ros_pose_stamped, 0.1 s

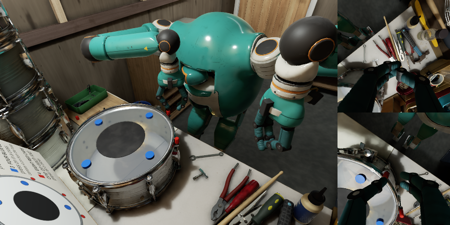R 307 6 950, 0 0 -100, -60 80 0, 27, tips 0 -22 145, 12 21 147, -12 21 147. L 370 349 1028, 1 1 -100, 61 80 1, 0, tips 0 -1 139, 12 7 141, -12 0 145. Base. Camera 718 385 1378, -55 -54 -64, -65 75 -7
right_pose: {position: {x: 0.3070, y: 0.0058, z: 0.9499}, orientation: {x: 0.315, y: -0.949, z: -0.001, w: 0.001}}
right_gripper: {position: 0.0267}
right_thumb: {thumb_x: 0.0000, thumb_y: -0.0224, thumb_z: 0.1455}
right_index: {index_x: 0.0115, index_y: 0.0213, index_z: 0.1466}
right_middle: {middle_x: -0.0115, middle_y: 0.0214, middle_z: 0.1468}
left_pose: {position: {x: 0.3705, y: 0.3494, z: 1.0279}, orientation: {x: 0.320, y: 0.948, z: 0.004, w: 0.004}}
left_gripper: {position: 0.0000}
left_thumb: {thumb_x: 0.0000, thumb_y: -0.0007, thumb_z: 0.1393}
left_index: {index_x: 0.0115, index_y: 0.0073, index_z: 0.1407}
left_middle: {middle_x: -0.0115, middle_y: 0.0005, middle_z: 0.1454}
base: {forward: 0.0000, left: 0.0000, turn_left: 0.000}

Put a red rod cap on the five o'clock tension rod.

right_pose: {position: {x: 0.3218, y: -0.0248, z: 0.9699}, orientation: {x: 0.319, y: -0.948, z: -0.004, w: 0.001}}
right_thumb: {thumb_x: 0.0000, thumb_y: -0.0227, thumb_z: 0.1454}
right_index: {index_x: 0.0115, index_y: 0.0214, index_z: 0.1470}
right_middle: {middle_x: -0.0115, middle_y: 0.0220, middle_z: 0.1462}
left_pose: {position: {x: 0.3702, y: 0.3492, z: 1.0285}, orientation: {x: 0.319, y: 0.948, z: 0.005, w: 0.004}}
left_thumb: {thumb_x: 0.0000, thumb_y: 0.0069, thumb_z: 0.1423}
left_index: {index_x: 0.0115, index_y: -0.0058, index_z: 0.1473}
left_middle: {middle_x: -0.0115, middle_y: -0.0068, middle_z: 0.1483}
base: {forward: -0.0001, left: -0.0002, turn_left: 0.000}
